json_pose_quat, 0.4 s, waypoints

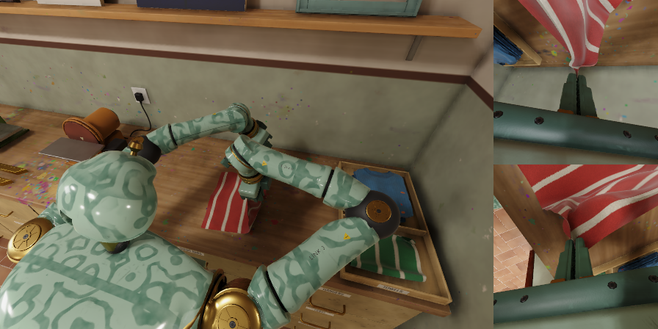R 428 -198 187, 23 -14 -96, 97 -3 23, 3. L 664 -166 199, 47 -41 -78, 53 84 -12, 2. Base. Camera -9 -299 738, 70 23 -68, 30 -95 -1
{"right": {"position": [0.428, -0.198, 0.187], "rotation": [0.131, 0.717, 0.684, 0.033], "gripper": 0.003}, "left": {"position": [0.664, -0.166, 0.199], "rotation": [0.297, 0.244, 0.912, -0.144], "gripper": 0.002}, "base": [0.000, 0.000, 0.000]}

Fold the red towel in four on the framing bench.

{"right": {"position": [0.429, -0.202, 0.186], "rotation": [0.139, 0.721, 0.679, 0.018], "gripper": 0.000}, "left": {"position": [0.666, -0.165, 0.198], "rotation": [0.319, 0.380, 0.862, -0.100], "gripper": 0.000}}
